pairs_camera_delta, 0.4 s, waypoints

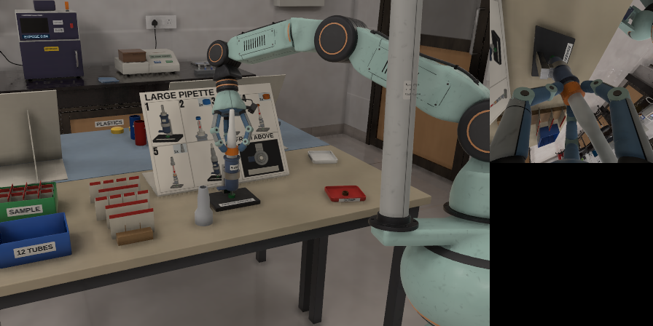R -35 -42 1272, 8 99 -11, 19 -13 -97, 33, tips 0 -23 146, 22 12 146, -22 14 147. Base. Camera 555, 1 -94 -35

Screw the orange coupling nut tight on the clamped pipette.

position x=+4 y=+0 z=+1 rotation rx=-1.1 ry=+36.1 rz=+13.4 grip=-15 thumb thumb_x=+0 thumb_y=+7 thumb_z=-2 index index_x=-12 index_y=-6 index_z=-5 middle middle_x=+10 middle_y=-8 middle_z=-5 | base forward=-1 left=+0 turn_left=+0.0
